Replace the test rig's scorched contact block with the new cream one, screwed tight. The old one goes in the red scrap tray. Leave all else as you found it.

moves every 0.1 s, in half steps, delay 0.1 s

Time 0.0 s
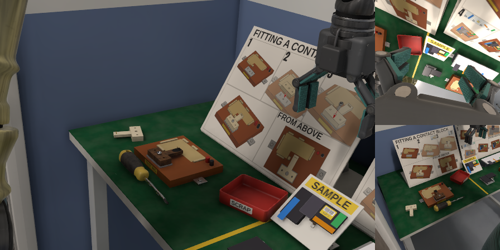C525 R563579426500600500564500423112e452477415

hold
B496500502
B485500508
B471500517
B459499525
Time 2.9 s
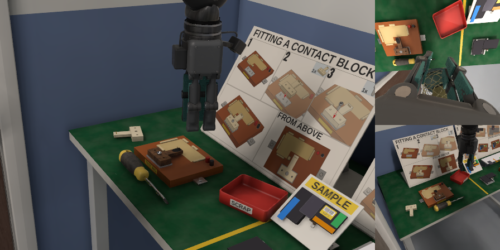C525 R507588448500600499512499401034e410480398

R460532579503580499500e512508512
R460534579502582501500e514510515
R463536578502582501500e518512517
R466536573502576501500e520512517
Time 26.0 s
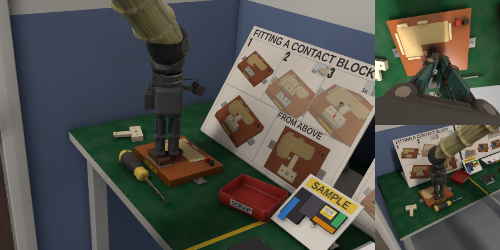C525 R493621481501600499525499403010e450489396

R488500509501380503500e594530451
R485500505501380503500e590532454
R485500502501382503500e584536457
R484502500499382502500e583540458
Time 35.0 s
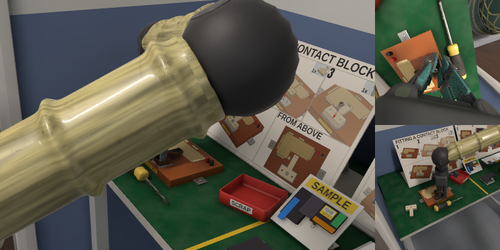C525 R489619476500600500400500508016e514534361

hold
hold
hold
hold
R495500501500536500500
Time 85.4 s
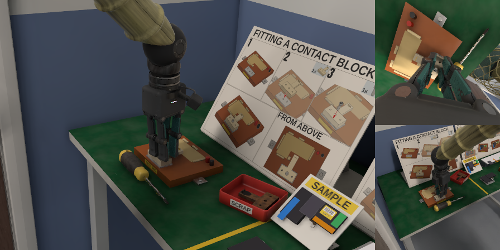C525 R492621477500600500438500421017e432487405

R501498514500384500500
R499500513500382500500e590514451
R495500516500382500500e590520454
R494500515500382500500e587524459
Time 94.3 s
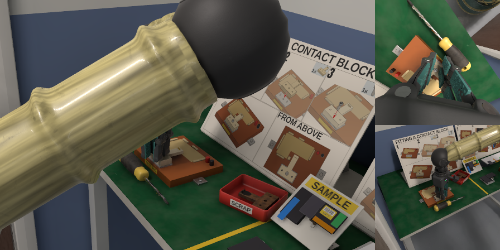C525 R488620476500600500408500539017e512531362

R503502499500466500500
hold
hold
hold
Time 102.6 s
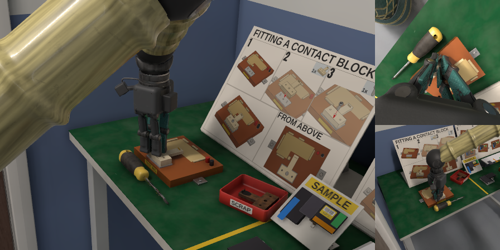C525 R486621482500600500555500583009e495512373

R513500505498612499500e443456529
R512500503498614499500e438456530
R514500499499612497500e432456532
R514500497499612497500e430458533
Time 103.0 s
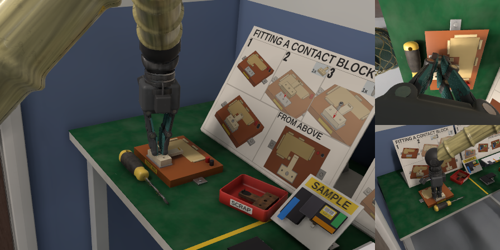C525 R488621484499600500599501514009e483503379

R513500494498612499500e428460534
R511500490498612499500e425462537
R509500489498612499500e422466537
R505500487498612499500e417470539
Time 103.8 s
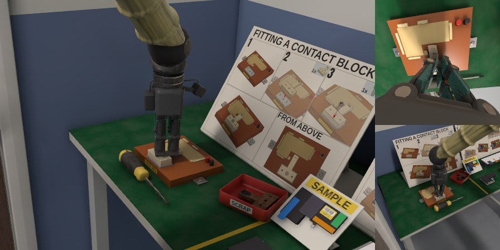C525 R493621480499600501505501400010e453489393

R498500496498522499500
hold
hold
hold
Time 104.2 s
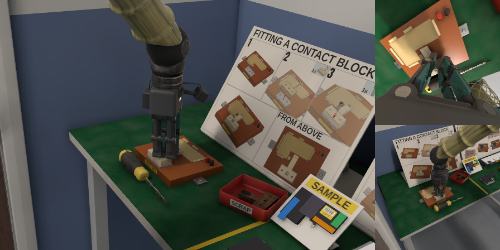C525 R492621479500600501480501402017e446488397

R500486500
R500470500500498500527
R496452500500486500500
R488444500500466500500
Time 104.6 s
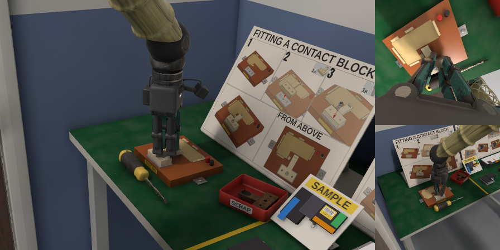C525 R492618479500600500481500402023e446487395

R481460500501438498500
R475486499501412498500e554500448
R472500500501400498500e570510449
R472502500503396499500
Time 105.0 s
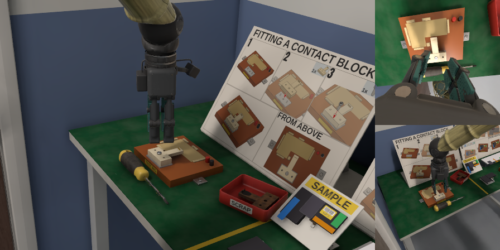C525 R488610479501600501534501406044e455485383

R469500500503396499500
R469500500501398498500
R469502500501398498500e571530463
R469502500503398499500e575536463
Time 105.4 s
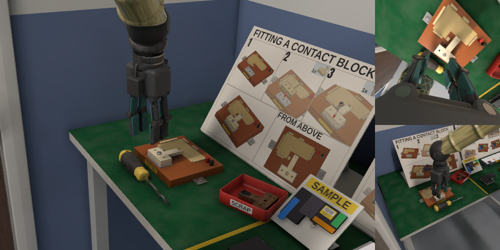C525 R482610479501600503585501448044e465488376

R472502500503398499500e572540468
R470504499501400498500e565542476
R474512501500412500500
R481520500502432501500
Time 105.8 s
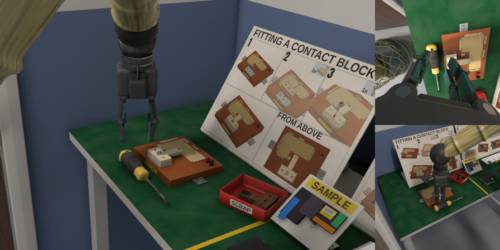C525 R476610479499600505598500522044e480496370

R488526500502462501500
R496524500500486500500
R496516500
hold
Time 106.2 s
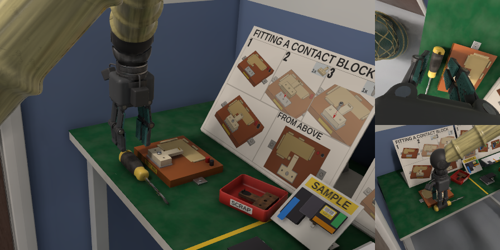C525 R473615479497600505585500553044e486502370

hold
hold
R499508502
R497518501
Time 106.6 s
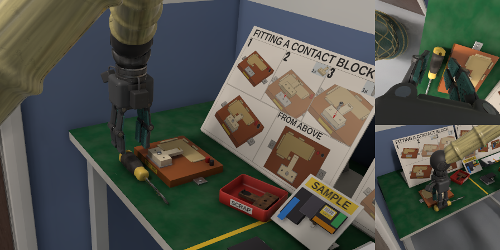C525 R473616479497600504585500552044e486502370

R497530501
R497540501
R497542501
R497538501e508514514
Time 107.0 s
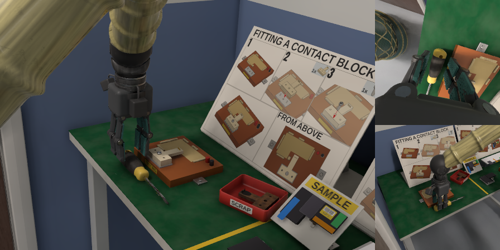C525 R473623479497600504585500552044e487504375

R498526499
R498516499
hold
hold
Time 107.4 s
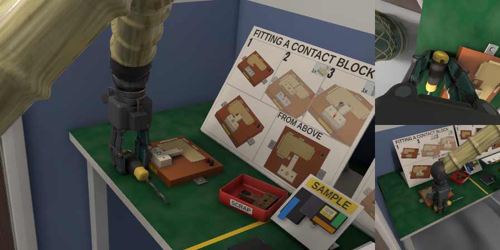C525 R472628479497600504585500552044e488506376

R500500500500500500460
R500500500500500500460
R500500500500500500460
R500500500500500500490
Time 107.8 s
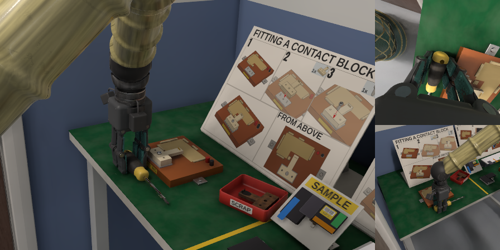C525 R472629479497600504585500552033e488506376

R500500500500500500490
R500500500500500500490
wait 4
R500482500
R500460500
R500428500507496504500
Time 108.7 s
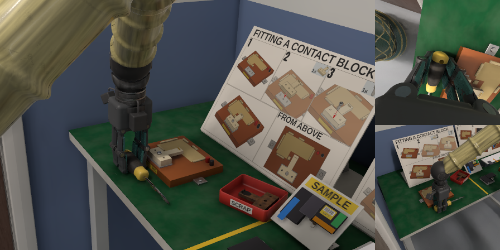C525 R473627479497600505585500552033e488505375

R504404500514492508500e523496425
R514398496525484517500e553522399
R520404498533476527500e577554385
R522414499536470533500e593586390
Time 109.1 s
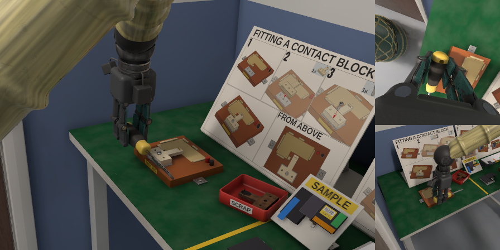C525 R474609479490598515582499558033e492505360

R523424500539468537500e596610406
R524432503538466541500
R525438501536466545500
R525444501533464545500
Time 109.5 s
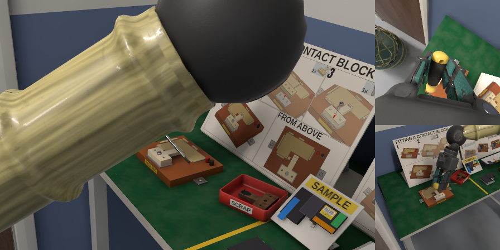C525 R479591479461585535566500575033e511526340

R522448502530464548500
R521454503526464550500
R523460504523464551500
R522470506520464552500
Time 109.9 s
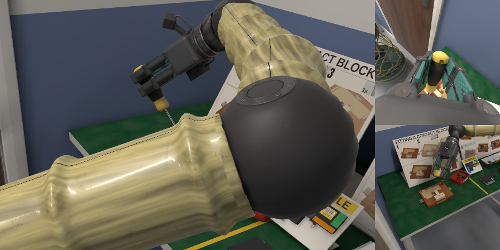C525 R484580479427558536544500590032e522548338

R519478507517464554500
R517492507514464555500
R518508506511464553500
R511522504506472541500
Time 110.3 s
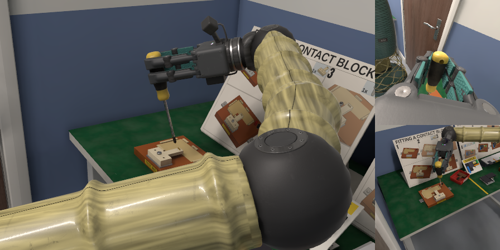C525 R489574479404521519519500598032e527564349

R504526505501484526500
R496516502500492512500
R497506501
hold
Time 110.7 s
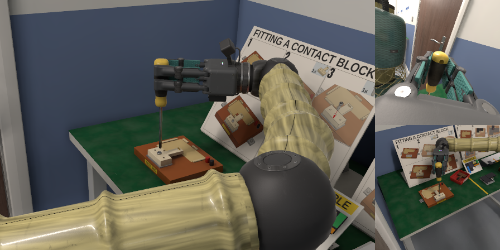C525 R491579479400500505505500600032e528574358

hold
hold
hold
R497500501
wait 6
R502500501
R503504502
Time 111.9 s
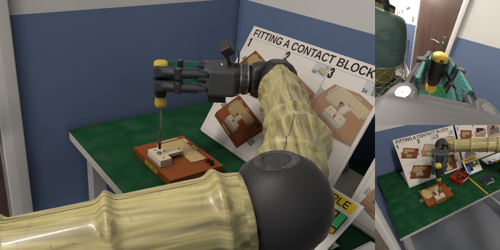C525 R491579480400501505505500600032e528574358

R503508502
R502510504
R501510503
R499510502
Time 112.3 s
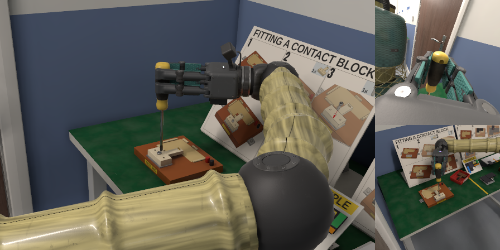C525 R492581480400500505505500600032e528574359

R497512501500500500500
R499514502
hold
hold
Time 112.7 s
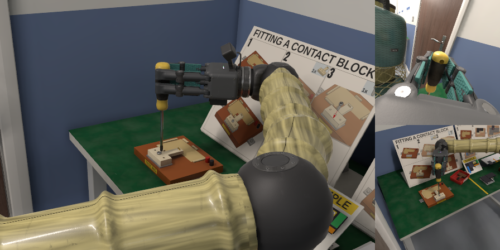C525 R492581480400500505505499600032e528575359

R499510502
R499506502
R498500499
R497494498
R495494497
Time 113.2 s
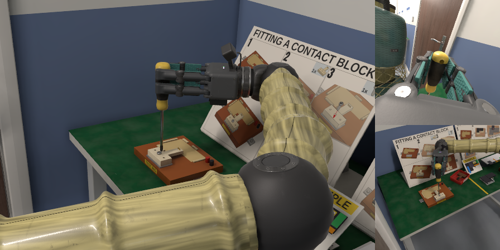C525 R492581480400500505505500600032e528575359

R495498497
R497506498
R498510499
R498508499
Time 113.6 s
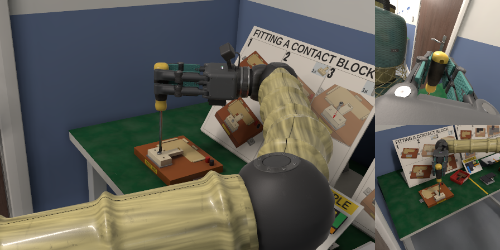C525 R491581479400500505505500600032e528574358

R500508500
hold
hold
R499506502498506499500
R500506500498512499500
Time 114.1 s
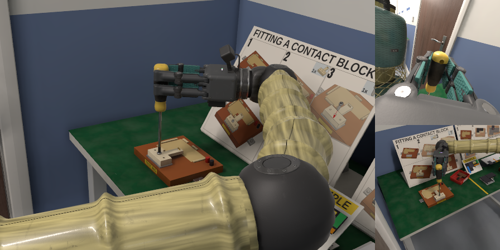C525 R491581479400499505505499600032e528575358

R501506498498524499500
R501506498498532499500
R499506497498536499500e506506422
R499506497498538499500
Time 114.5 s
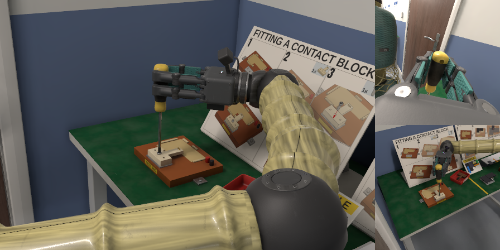C525 R491581479402499520520499598032e529575348

R499506497498540499500
R499506497496540500500
R501506498496540500500
R501506498497540501500
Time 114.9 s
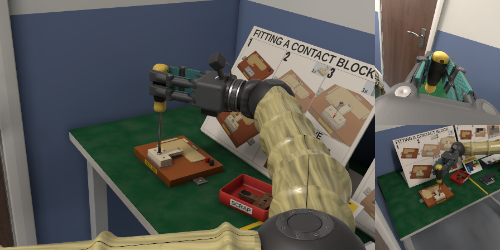C525 R491581479411499546546498589032e530576332

R499506497497540501500
R499506497497540501500
R499506497497542501500
R499506497496542502500
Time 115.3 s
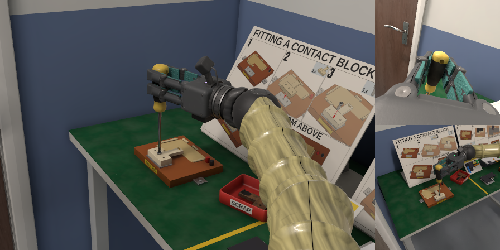C525 R490581478427499569569498573032e528577318

R499506497496542502500
R498506499496542502500
R498506499497542501500
R498506499499538502500
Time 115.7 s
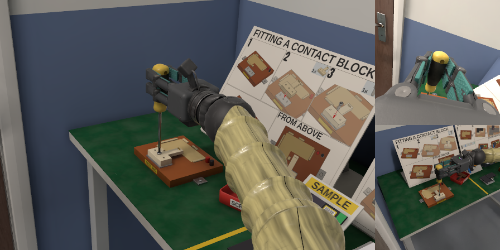C525 R490581478453500588588499547033e526580306

R498506499499530502500
R500506500498522503500
R500506500496514502500
hold
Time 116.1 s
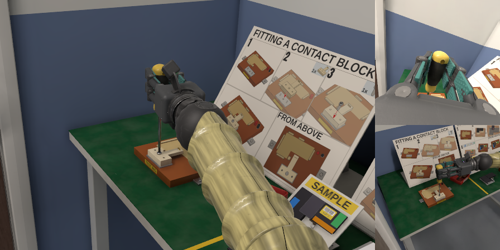C525 R490581477469499595595499531033e526582304

hold
R500498500
R499492502
R495486501496500500500
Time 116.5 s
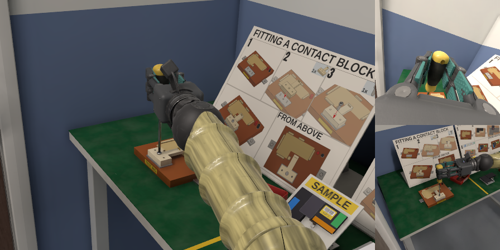C525 R490581477470500595595500530033e526581303

R493478500492498498500
R494474499492494498500
R497484501490492497500
R498488503490492497500e490446506
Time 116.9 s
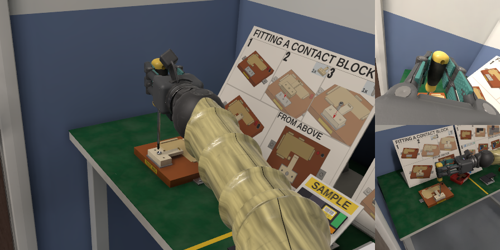C525 R489578477468504594595500533033e524571304

R496484502490494497500e490452506
R492486502487492495500e487442511
R492494502480486490500e482424519
R490498501473480486500e479416524
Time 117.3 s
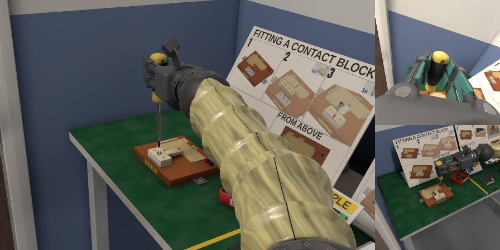C525 R488575478461514591592500539033e521556306

R487502502470478484500
R484512504464476479500
R479524504456472472500
R476536505451472464500
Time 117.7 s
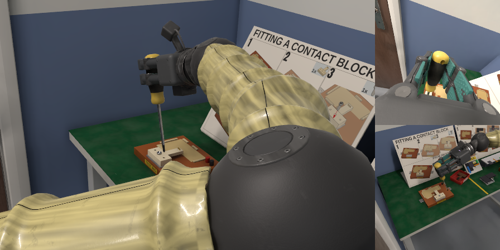C525 R486576478451536579585500552033e517541313

R475544504451476461500
R473554503452482460500
R473560503453488458500e434406600
R471570502453498458500e441430600
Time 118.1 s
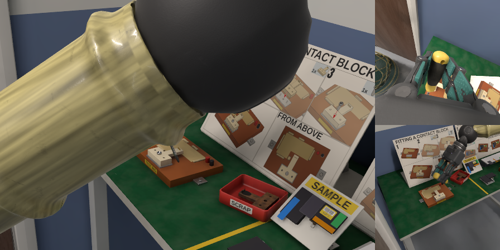C525 R481586478454572552575500567033e504516331

R473578503453508458500e442442605
R472586504453518461500e447456613
R472594504456526465500e453474619
R477604503465522472500e458488614
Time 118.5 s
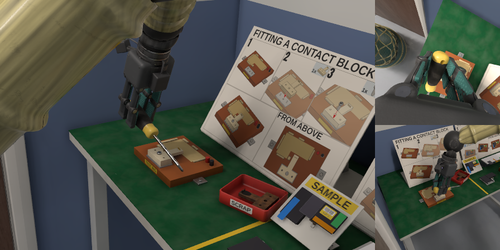C525 R476602479481595523578501563033e493504353

R483606501475514480500e463496606
R487586502485508491500e466496580
R493560500e478498550
R498534499e491502523
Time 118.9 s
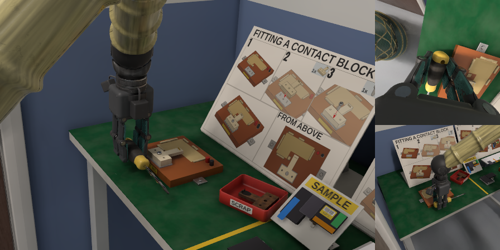C525 R473623479497600505585500552033e485502374

R498520499e501506510
R498512499e501504505
Re501500503
hold
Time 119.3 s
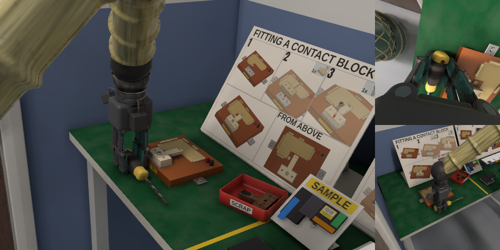C525 R473628479497600504585500552033e484502378

R500502500500500500500
R500502500500500500511
hold
hold
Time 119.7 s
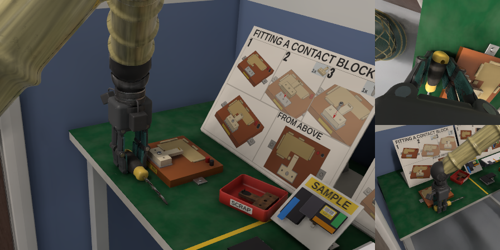C525 R473629479498600504585500553033e483502378

hold
R497498501
R497488501
R500472500
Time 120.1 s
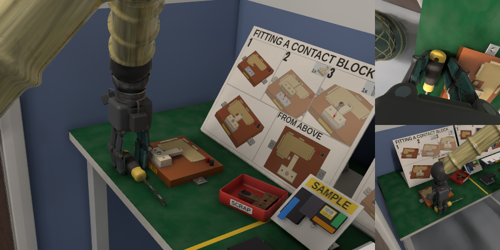C525 R473629479497600504585500553044e484502378

R499446497
R496424495e491480460
R488414481e490474446
R480418463
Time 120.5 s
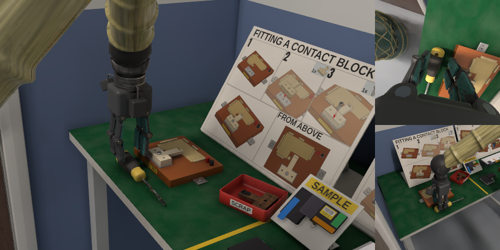C525 R472618479497600505585500553044e482499372

R473428447
R468440439
R472458449
R481474465
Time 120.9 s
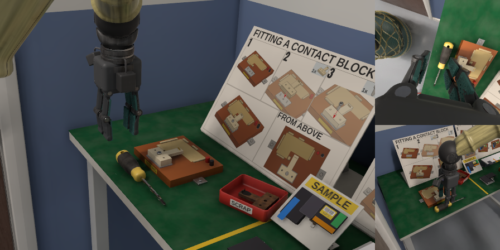C525 R467602468498600505585499553044e478492357

R491488483
hold
hold
R499500502
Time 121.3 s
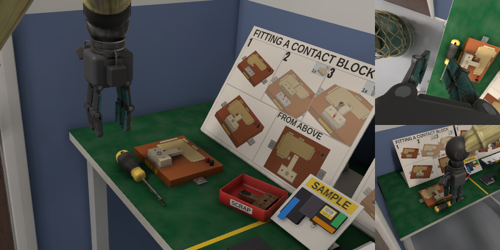C525 R465599463498600505585500553044e477490352

hold
hold
hold
hold
